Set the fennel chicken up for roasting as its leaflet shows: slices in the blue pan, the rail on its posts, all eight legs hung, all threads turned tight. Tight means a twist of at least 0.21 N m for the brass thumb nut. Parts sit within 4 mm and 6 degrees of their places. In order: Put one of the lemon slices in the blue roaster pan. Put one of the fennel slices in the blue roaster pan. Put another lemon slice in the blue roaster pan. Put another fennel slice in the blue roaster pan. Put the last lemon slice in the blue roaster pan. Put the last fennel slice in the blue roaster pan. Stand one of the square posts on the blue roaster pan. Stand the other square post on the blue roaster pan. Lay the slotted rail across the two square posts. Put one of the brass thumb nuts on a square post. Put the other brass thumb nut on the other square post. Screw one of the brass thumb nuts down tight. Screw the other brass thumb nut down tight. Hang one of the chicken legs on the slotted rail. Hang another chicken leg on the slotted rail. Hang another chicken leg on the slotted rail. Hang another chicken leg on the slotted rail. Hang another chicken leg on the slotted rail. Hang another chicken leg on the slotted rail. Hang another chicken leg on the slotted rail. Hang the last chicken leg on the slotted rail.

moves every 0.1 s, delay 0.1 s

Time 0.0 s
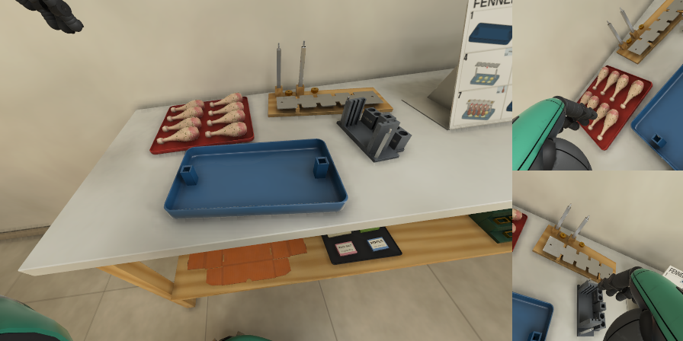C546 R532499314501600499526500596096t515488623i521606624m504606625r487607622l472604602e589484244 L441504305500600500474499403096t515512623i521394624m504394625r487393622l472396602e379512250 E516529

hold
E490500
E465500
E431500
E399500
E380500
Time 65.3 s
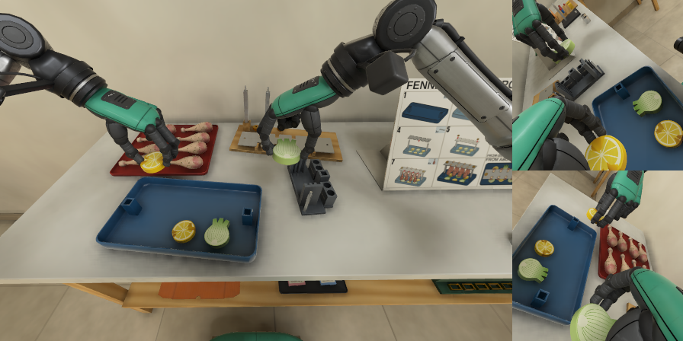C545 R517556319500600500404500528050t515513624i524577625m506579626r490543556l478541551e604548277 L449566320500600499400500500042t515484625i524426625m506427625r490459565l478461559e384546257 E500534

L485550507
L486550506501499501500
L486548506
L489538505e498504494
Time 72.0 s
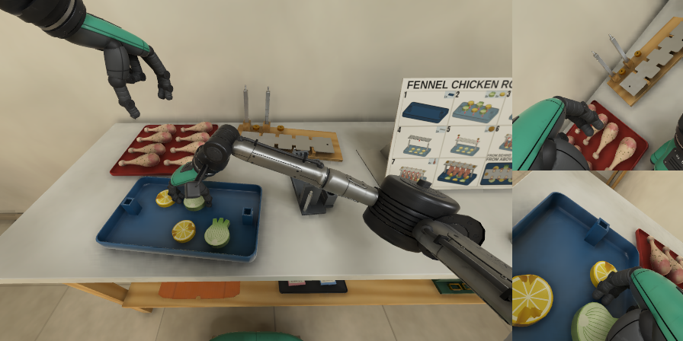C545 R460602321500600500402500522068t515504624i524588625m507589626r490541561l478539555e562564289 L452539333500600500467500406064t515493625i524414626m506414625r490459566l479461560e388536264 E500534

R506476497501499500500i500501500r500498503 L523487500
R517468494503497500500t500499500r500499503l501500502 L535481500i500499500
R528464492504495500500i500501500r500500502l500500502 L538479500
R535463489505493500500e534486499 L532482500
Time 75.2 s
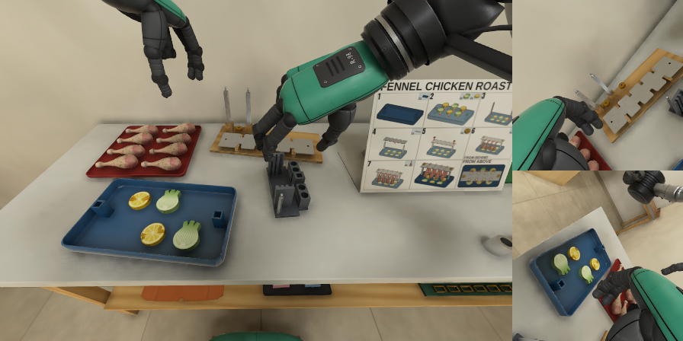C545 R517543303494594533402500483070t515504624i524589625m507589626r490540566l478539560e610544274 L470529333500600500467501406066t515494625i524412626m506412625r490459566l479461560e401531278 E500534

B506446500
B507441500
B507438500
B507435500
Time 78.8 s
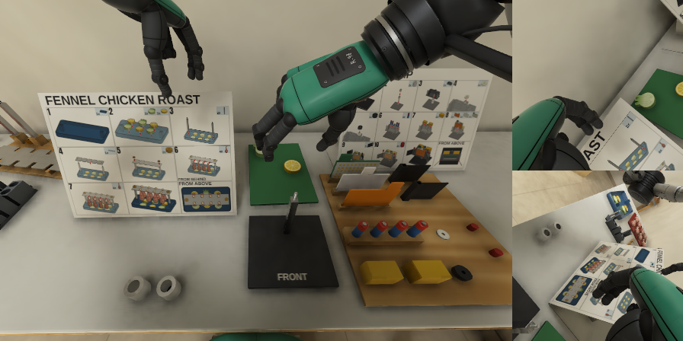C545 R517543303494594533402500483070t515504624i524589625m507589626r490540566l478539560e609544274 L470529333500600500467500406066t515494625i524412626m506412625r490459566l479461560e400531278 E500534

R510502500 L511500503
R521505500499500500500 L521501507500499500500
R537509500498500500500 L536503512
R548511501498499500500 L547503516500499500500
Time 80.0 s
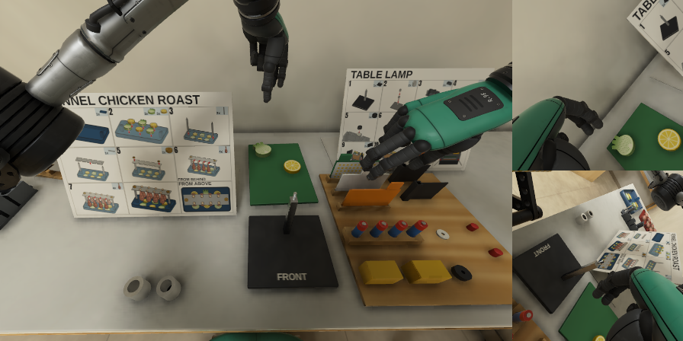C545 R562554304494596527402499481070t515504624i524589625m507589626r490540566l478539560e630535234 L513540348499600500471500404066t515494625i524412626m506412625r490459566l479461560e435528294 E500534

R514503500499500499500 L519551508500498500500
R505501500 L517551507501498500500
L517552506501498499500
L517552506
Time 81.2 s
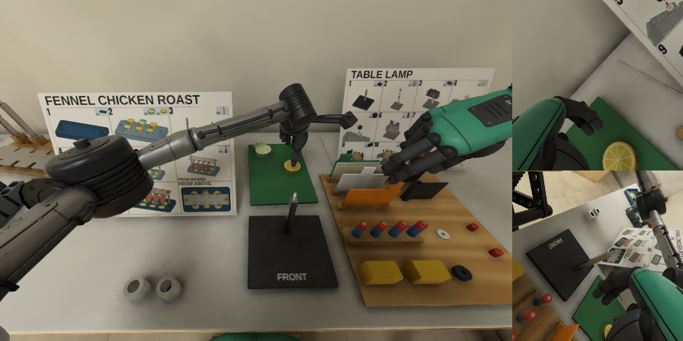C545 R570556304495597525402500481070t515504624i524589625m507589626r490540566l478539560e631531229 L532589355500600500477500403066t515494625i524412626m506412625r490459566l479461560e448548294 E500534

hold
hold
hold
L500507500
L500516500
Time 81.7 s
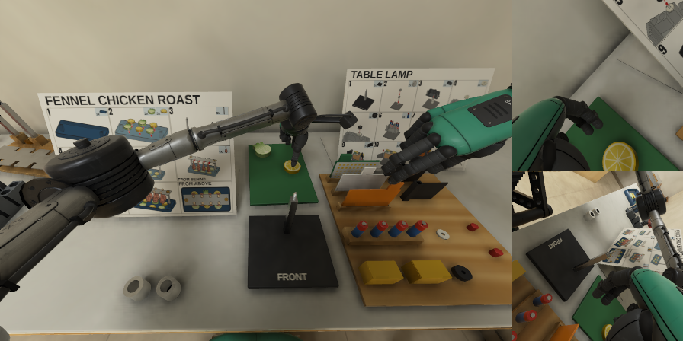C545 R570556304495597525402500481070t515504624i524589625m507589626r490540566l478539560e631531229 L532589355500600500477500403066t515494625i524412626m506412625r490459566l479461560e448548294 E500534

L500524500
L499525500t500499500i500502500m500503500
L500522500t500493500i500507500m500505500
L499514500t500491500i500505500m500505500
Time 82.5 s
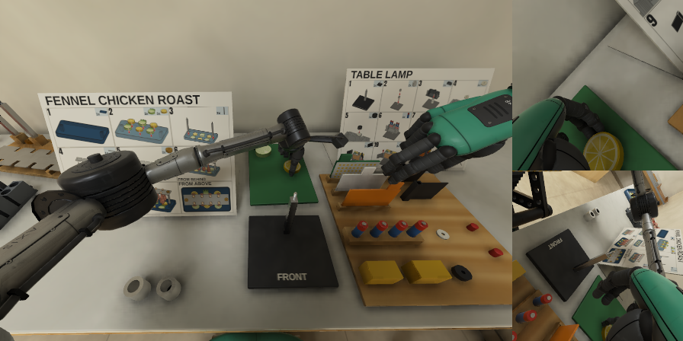C545 R570556304495597525402500481070t515504624i524589625m507589626r490540566l478539560e631531229 L532601355500600500477500403052t515487625i524420626m506420625r490459566l479461560e449554292 E500534

Lt501485498i499507499m500507499r500500497
Lt501485498i499508499m500507499l500500497
Lt500490499m500506500r500500497
Lt500494500i500505500r500500497l501500498
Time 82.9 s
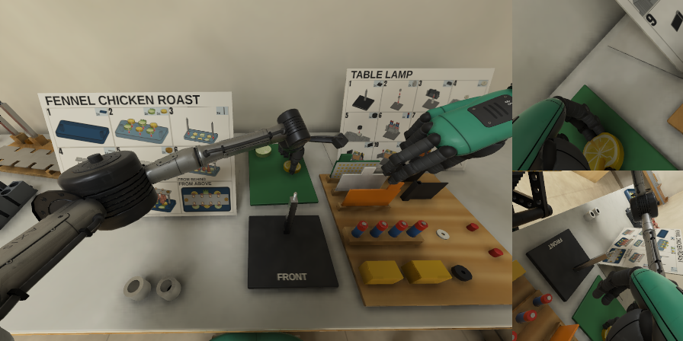C545 R570556304495597525402500481070t515504624i524589625m507589626r490540566l478539560e631531229 L532601355500600500477500403040t515479624i523424625m506424625r490459563l479460557e449554292 E500534

L500497500t500497500i500504500l501499498e500495501
L499488500t500498500r500500497l500500498e499491503
L497475498500502500500i500503500r500499498l500499498
L492462493500507500500t500498500r500499500l500500499
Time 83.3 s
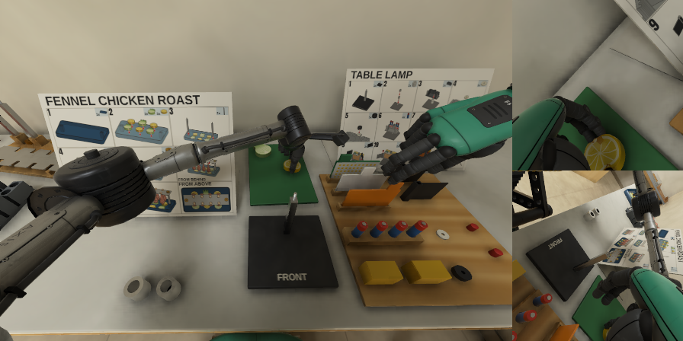C545 R570556304495597525402500481070t515504624i524589625m507589626r490540566l478539560e631531229 L532600355500600500477500403039t515479625i523426625m506425625r490459560l479460555e448553293 E500534

R497499501 L486452488500513500500m500502500r500500502l500500501
R489499507 L481448485500516500500i500502500l500501502
R480499514 L479447483500517500500r500500503l500501503e469480500
R469500524 L477450481500518500500t500497500e467482497
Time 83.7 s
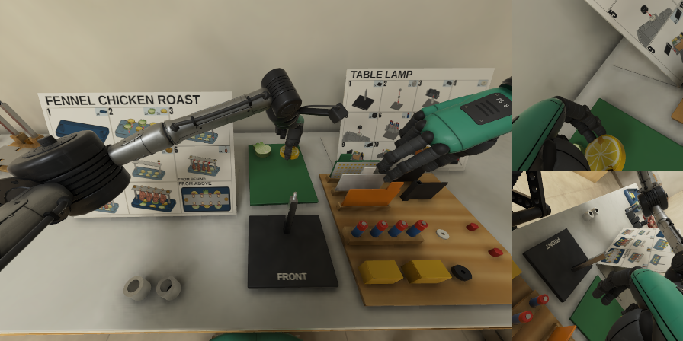C545 R569556305495597525402500481070t515504624i524589625m507589626r490540566l478539560e631534231 L527582351500600500462500407040t515481625i523426626m506425626r490459561l479460555e439547294 E500534

R460500532 L473454478499519500500r500500502e466485494
R455500537 L466462473499519500500t500497499l500500501e463490491
R456499539 L461470469499519500500e458495487
R458500540 L457480465499519500500r500500501e455501482
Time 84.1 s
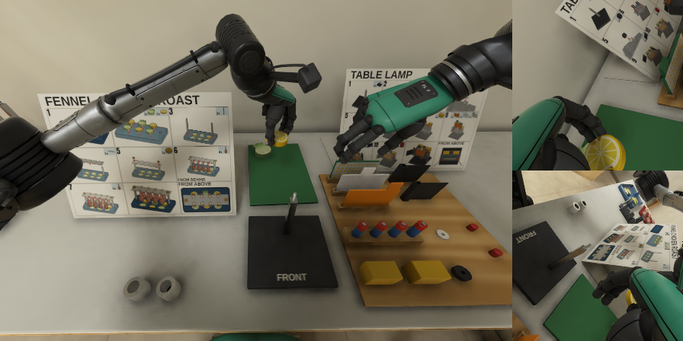C545 R552556319495597525402500480070t515504624i524589625m507589626r490540566l478539560e622548254 L514562340500600501438501422041t515482625i524426626m506426626r490459564l478461557e425541291 E500534

R460500542 L456486464499518500500l501500501e455503477
R462502543 L456491463499517500500
R463505543 L458493465499516500500
R465511543 L466496472499514501500
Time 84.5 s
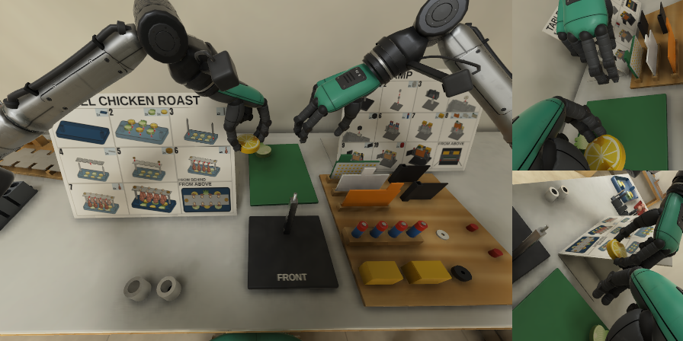C545 R538557334495597525402500480070t515504624i524589625m507589626r490540566l478539560e607550274 L498557327500600501422501437041t515482624i524426626m506426626r490459564l479461558e407542282 E500534

R467518542501500500500 L476497481499510501500
R471526541 L488498490
R474531539 L496499496499502500500
R477535537
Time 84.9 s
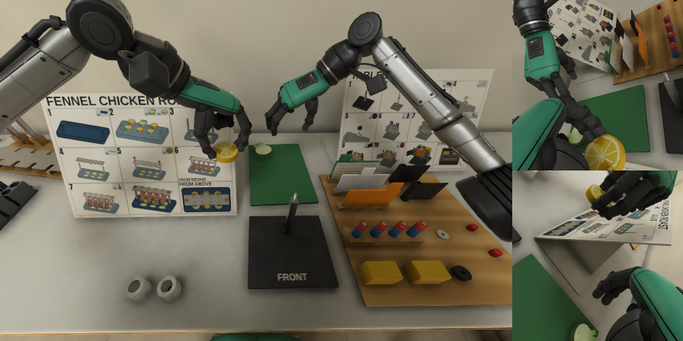C545 R524563351495597524402500480070t515504624i524589625m507589626r490540566l478539560e591550286 L488556319500600501414500449041t515482624i524426626m506426626r491459564l479461558e397543275 E500534

R478538536
R478538535
R479536533
R484529527
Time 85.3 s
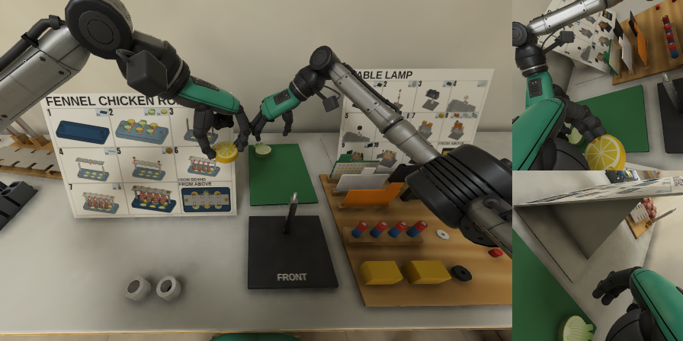C545 R513580368495597524402500480070t515504624i524589625m507589626r490540566l478539560e576551291 L488556319500600500414500450041t515482624i524426626m506426626r491459564l479461558e397543275 E500534

R489521519
R495511510
hold
hold
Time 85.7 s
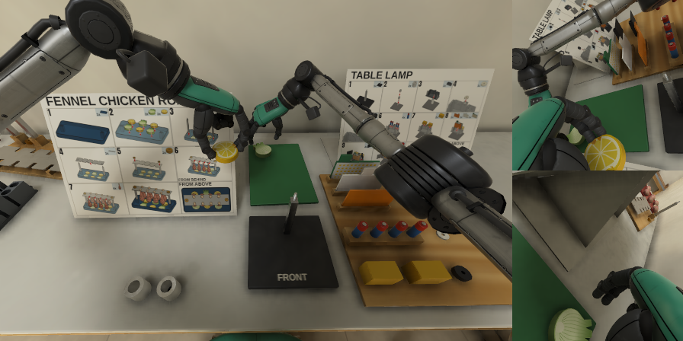C545 R508587375495597525402500480070t515504624i524589625m507589626r490540566l478539560e563549294 L488556319500600500414500449041t515482624i524426626m506426626r491459564l479461558e397543275 E500534

hold
R501500500500500500500
hold
hold
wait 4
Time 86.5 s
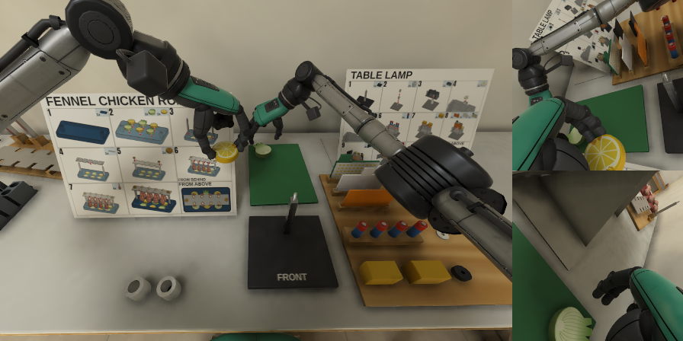C545 R509587375495597526402500480070t515504624i524589625m507589626r490540566l478539560e563549294 L488556319500600500414500449041t515482624i524426626m506426626r491459564l479461558e397543275 E500534

hold
hold
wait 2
R500508500
R500517500
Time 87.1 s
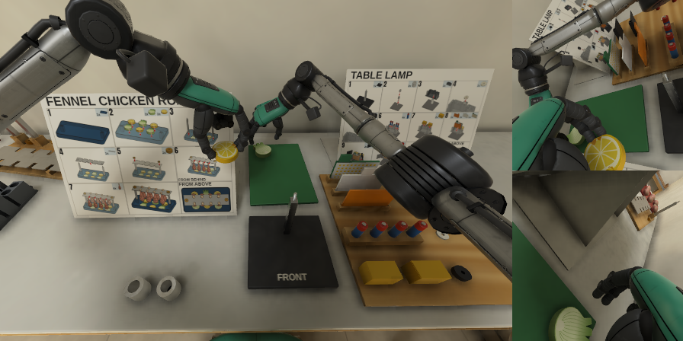C545 R509587375495597526402500480070t515504624i524589625m507589626r490540566l478539560e563549294 L488556319500600500414500449041t515482624i524426626m506426626r491459564l479461558e397543275 E500534

R501524500
R501525500t500503500i500497500m500497500
R501521500t500508500i500492500m500492500
R501514500t500512500i500488500m500488500
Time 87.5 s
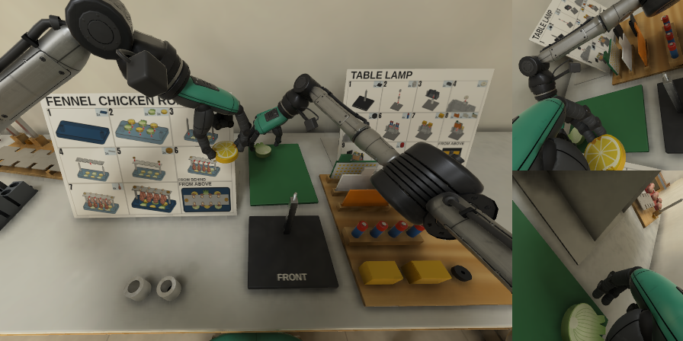C545 R509595375495597525402500480069t515504624i524589625m507589626r490540566l478539560e562552293 L488556319500600500414500449041t515482624i524426626m506426626r491459564l479461558e397543275 E500534

R500506500t500511500i500490500m500493500
Rt500502500i500499500m500499499
Rt500506500i500501500m500498499r500500498l501500498
Rt501511499i499499500m500495499r500500497
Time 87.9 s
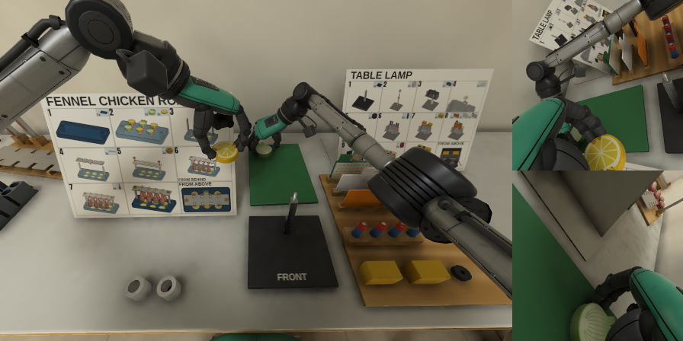C545 R509600375495596526402500480054t515511625i524579625m507581626r490540566l478539560e562554293 L488556319500600500414500449041t515482624i524426626m506426626r491459564l479461558e397543275 E500534

Ri499497500l501500497
R500500500t501512499i500494500m500492499r500500497
Ri500494499m500491499r500500497l501500497
Ri500494499
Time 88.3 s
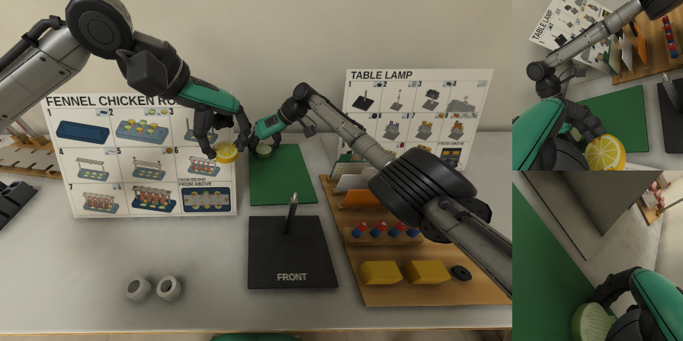C545 R509600375495597526402500480051t515513624i524579626m507581625r490540562l479539556e562554293 L488556319500600500414500449041t515482624i524426626m506426626r491459564l479461558e397543275 E500534

Rr500500497l500500498
Rt500512499l500500498
Rr500501497l500500498
R500498500
R501490499t501512499r499501498l500501498
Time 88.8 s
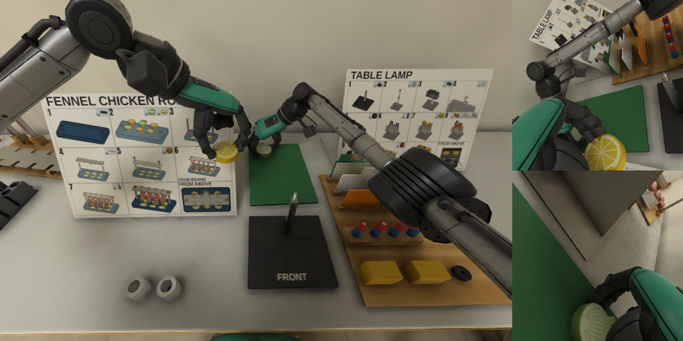C545 R509600375495597526402500480051t515513624i524578625m507580626r491540558l479539553e562554293 L488556319500600500414500449041t515482624i524426626m506426626r491459564l479461558e397543275 E500534

R502480498500501500500e511494501
R507469490500505500500e530499497
R512463480500509500500r500502499l500501499e545505492
R518461472500512500500
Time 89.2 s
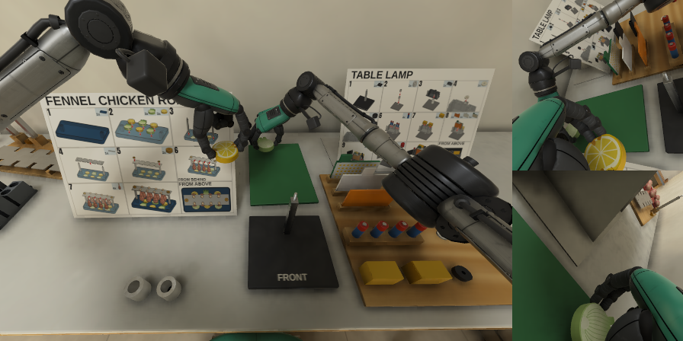C545 R511591372496597526401500485051t515513625i524578625m507580626r490541557l479540551e567552292 L488556318500600500414500449041t515482624i524426626m506426626r491459564l479461558e397543274 E500534

R519460469500514500500
R520460468499515500500
R519460468499515500500
R519459468499515500500
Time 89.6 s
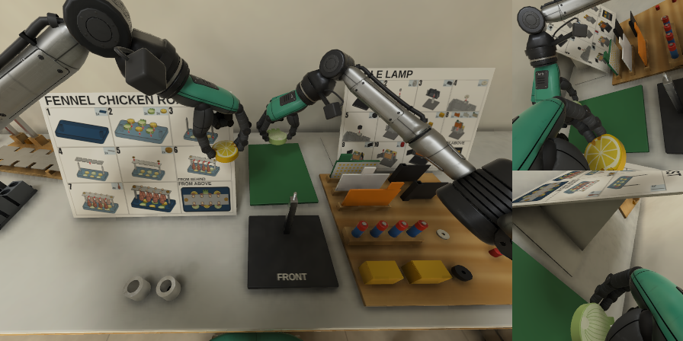C545 R519575360502597526400500504051t516513625i524578625m507580626r490543556l478541551e587554287 L488556318500600500414500450041t515482624i524426626m506426626r491459564l479461558e397543275 E500534

R519459468500515500500
R520459468500514500500
R520459468499514501500e525483486
R519459469499514500500
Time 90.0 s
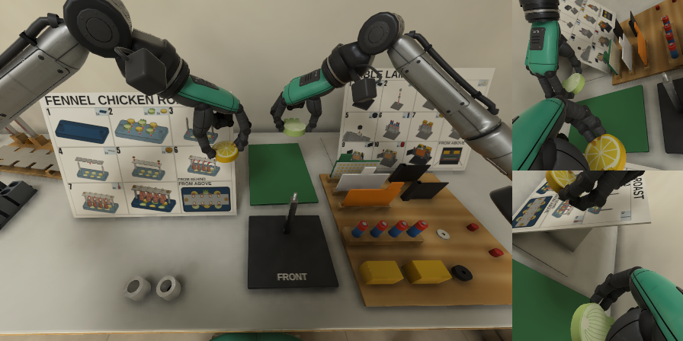C545 R527558346507596526403500525051t516513625i524578625m507580626r490543556l478541551e600550280 L488556318500600500414500450041t515482624i524426626m506426626r491459564l479461558e397543275 E500534

R518461470499514500500
R515468476500512500500
R511477482500509500500
R506487491
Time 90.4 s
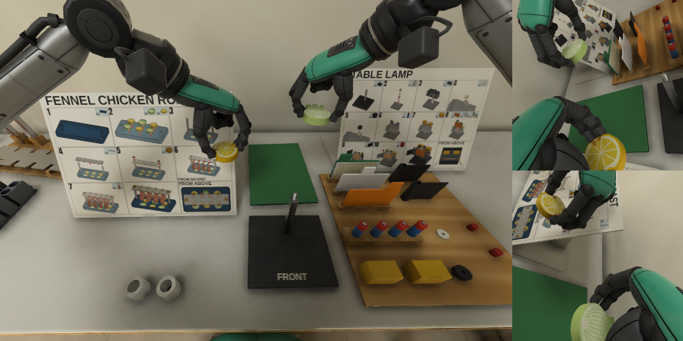C545 R534545335511596524409500542051t516513625i524578625m507580626r490543556l478541551e608543275 L488556318500600500414500449041t515482624i524426626m506426626r491459564l479461558e397543275 E500534

hold
R500499500499500500500
hold
hold
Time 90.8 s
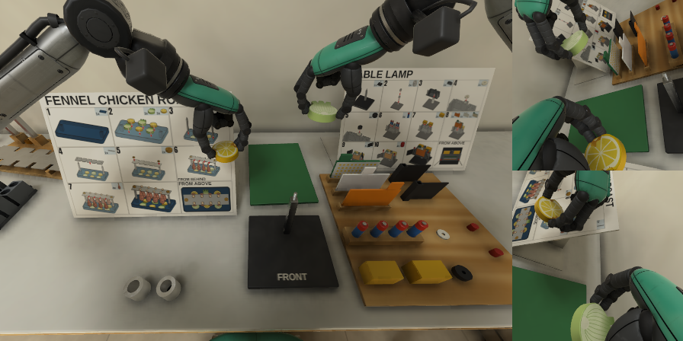C545 R535543334511597523410500544051t516513625i524578625m507580626r490543556l478541551e609542274 L488556318500600500414500449041t515482624i524426626m506426626r491459564l479461558e397543274 E500534

Rt499512499i500496500l500501500 B500501500
B499504500
B498508500
B498512500
B498516500
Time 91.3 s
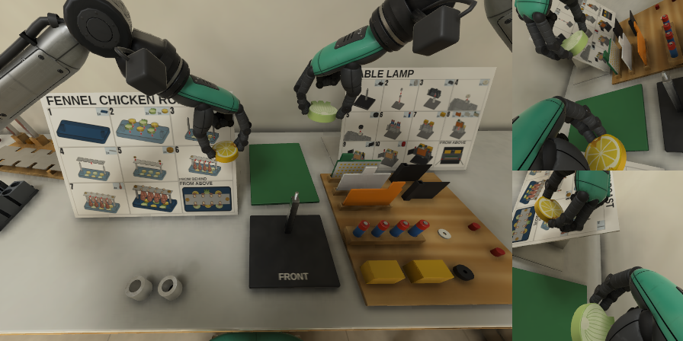C545 R535543334511597523410500544051t515513625i524578625m507580626r490543556l478542551e607542274 L487556318500600500414500450041t515482624i524426626m506426626r491459564l479461558e396543274 E500534

B497520501
B496523501
B495526500
B495530500
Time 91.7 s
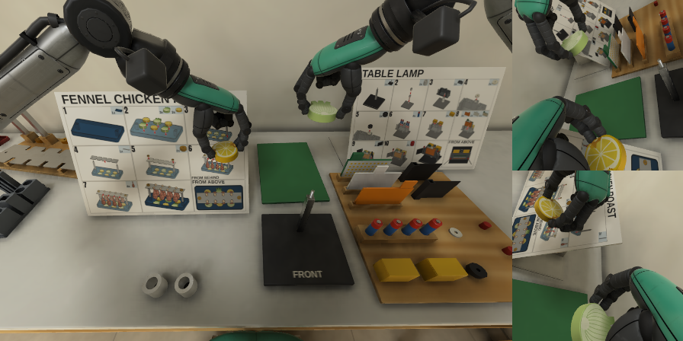C545 R535543334511597523410500544051t515513625i524578625m507580626r490543556l478542551e608542274 L488556318500600500414500450041t515482624i524426626m506426626r491459564l479461558e397543274 E500534

B494534500
B494537501
Rt501512498 B493539501
B493542501
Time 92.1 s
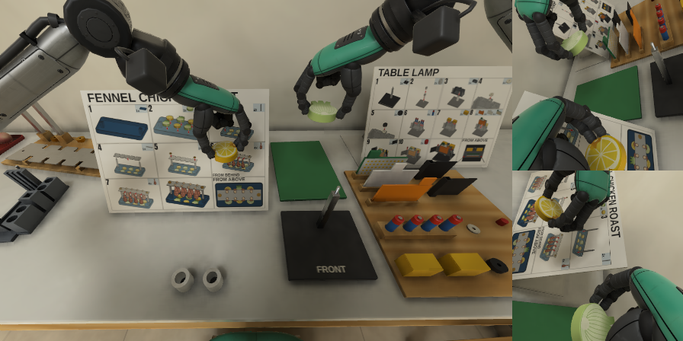C545 R535543334511597523410500544051t515513625i524578625m507580626r490543556l478542551e608542275 L488556318500600500414500449041t515482624i524426626m506426626r491459564l479461558e397543275 E500534

B492545500
B492548500
B491551501
B491554501
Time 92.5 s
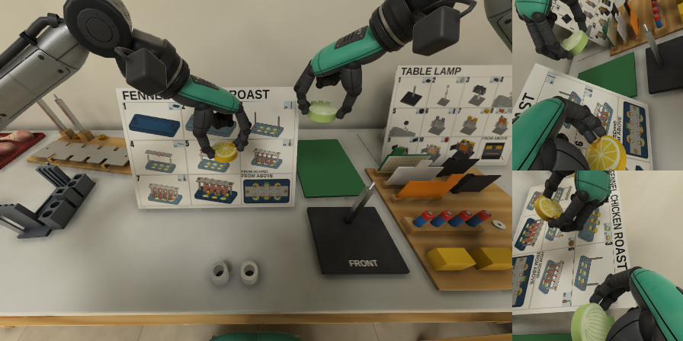C545 R535543334511597523410500544051t515513624i524578626m507580626r490543556l478542551e608542275 L487556318500600500414500449041t515482624i524426626m506426626r491459564l479461558e397543275 E500534

B491556501
B490557501
B490559501
B490560501
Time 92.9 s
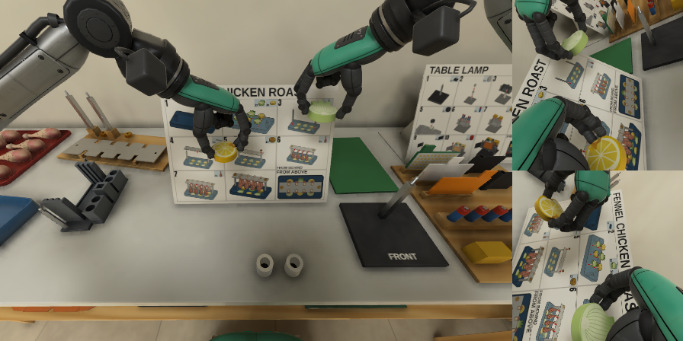C545 R535543334511597523410500544051t515513624i524578626m507580626r490543556l478542551e608542275 L488556318500600500414500449041t515482624i524426626m506426626r491459564l479461558e397543274 E500534

B489562501
B489563501
B489565500
B489566501
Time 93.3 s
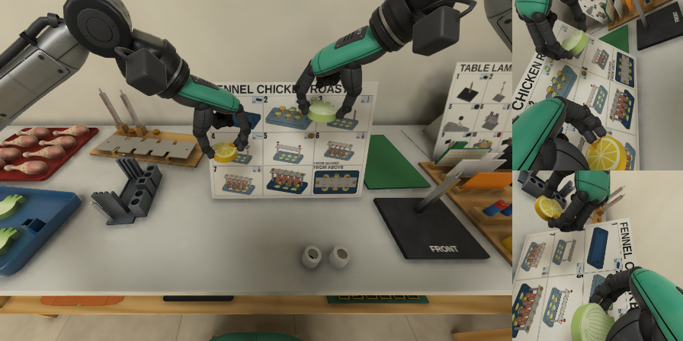C545 R535543334511597523410500544051t515513624i524578626m507580626r490543556l478542551e608542275 L488556318500600500414500449041t515482624i524426626m506426626r491459564l479461558e397543275 E500534

B488566501
B489566501
B489567501
B489567501
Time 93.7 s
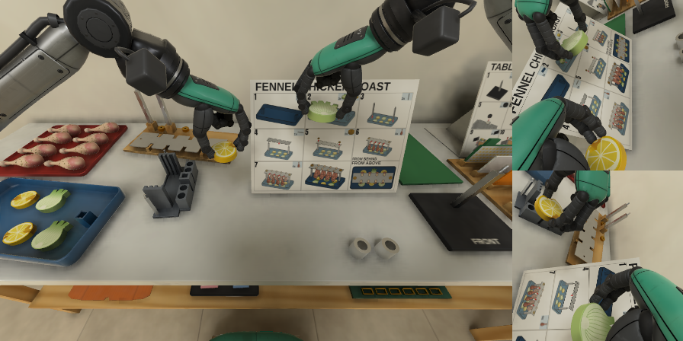C545 R535543334511597523410500544051t515513624i524578626m507580626r490543556l478542551e609542275 L488556318500600500414500449041t515482624i524426626m506426626r491459564l479461558e397543275 E500534

B488566501
B488566501
B489566501
B489565501
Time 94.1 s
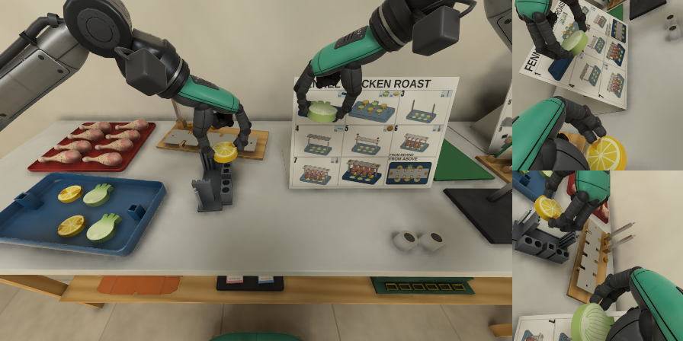C545 R535543334511597523410500544051t515513624i524578626m507580626r490543556l478542551e608542275 L488556318500600500414500449041t515482624i524426626m506426626r491459564l479461558e397543274 E500534

B489563501
B489562501
B490561501
B490559501
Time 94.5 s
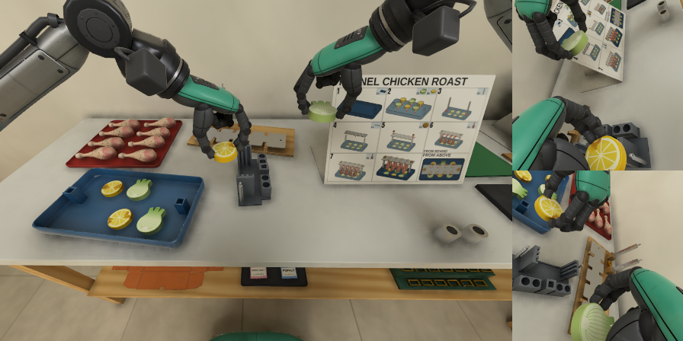C545 R535543334511597523410500544051t515513624i524578626m507580626r490543556l478542551e609542275 L488556318500600500414500449041t515482624i524426626m506426626r491459564l479461558e397543275 E500534

B490557501
B490556501
B491554500
B492551500
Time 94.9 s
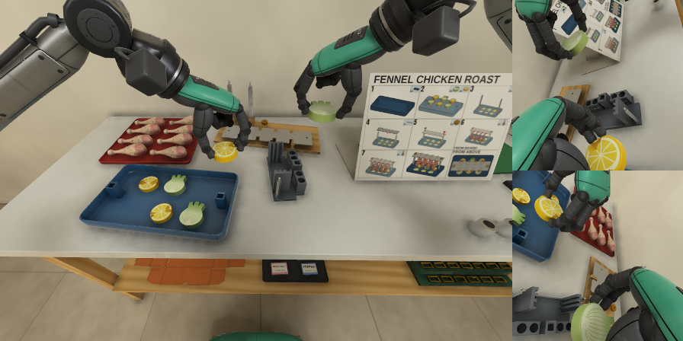C545 R535543334511597523410500544051t515513624i524578626m507580626r490543556l478542551e608542275 L488556318500600500414500449041t515482624i524426626m506426626r491459564l479461558e397543274 E500534

B492548501
B492545501
B493542501
Rt502512499i499496499m499493498 B493540500
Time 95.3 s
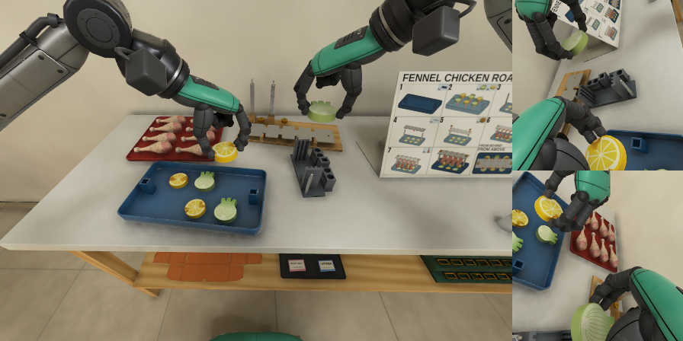C545 R535543334511597523410500544051t515513624i524578626m507580626r490543556l478542551e609542275 L488556318500600500414500449041t515482624i524426626m506426626r491459564l479461558e397543274 E500534

B493537500
B494534500
B495530501
Rt499512499 B496527501
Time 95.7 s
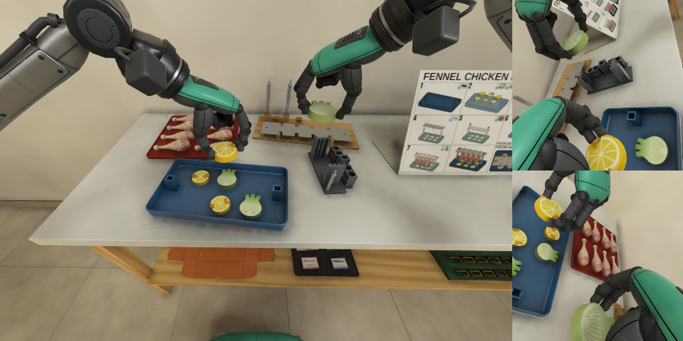C545 R535542334511597523410500544051t517513624i524578625m506579625r490543556l478542551e609542275 L488556318500600500414500449041t515482624i524426626m506426626r491459564l479461558e397543275 E500534

B496523501
B497520500
B497516500
B498512500
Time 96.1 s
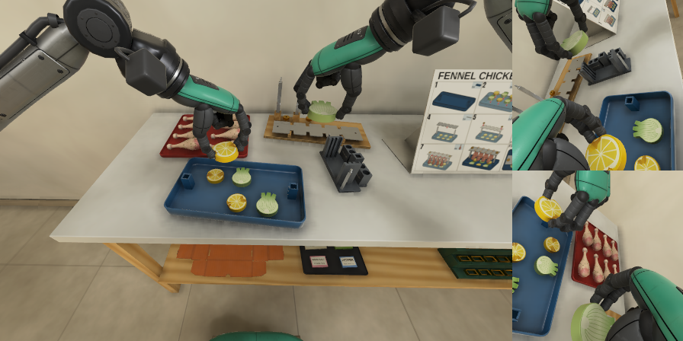C545 R535543334511597523410500544051t516513624i524578625m506580625r490543556l478542551e609542275 L488556318500600500414500449041t515482624i524426626m506426626r491459564l479461558e397543274 E500534

B498508500
B499505500
hold
hold
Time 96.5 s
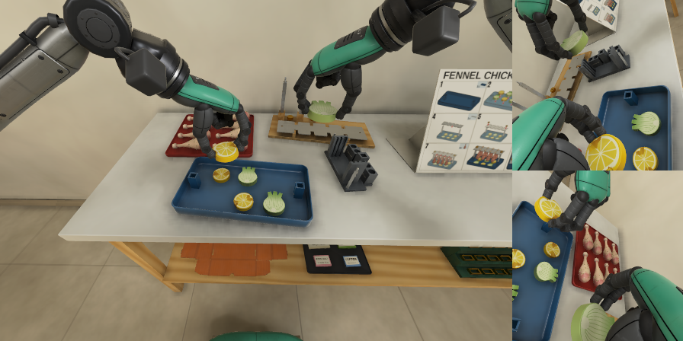C545 R535543334511597523410500544051t516513624i524578625m506580625r490543556l478542551e609542275 L488556318500600500414500449041t515482624i524426626m506426626r491459564l479461558e397543275 E500534

Rt498512499
hold
hold
R500499507 L505507504
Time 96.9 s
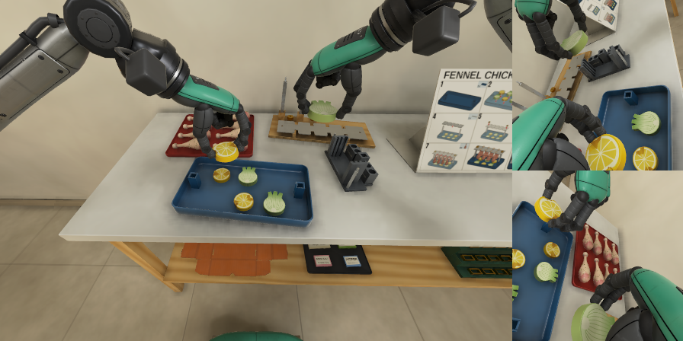C545 R535543334511597523410500544051t515513624i524578625m506580625r490543556l478542551e608542275 L488556318500600500414500449041t515482624i524426626m506426626r491459564l479461558e397543275 E500534

R501500516500501500500 L512516509
R501500527500502500500 L521528515
R501500532500502500500 L527535519500501500500
R501500529 L529540520
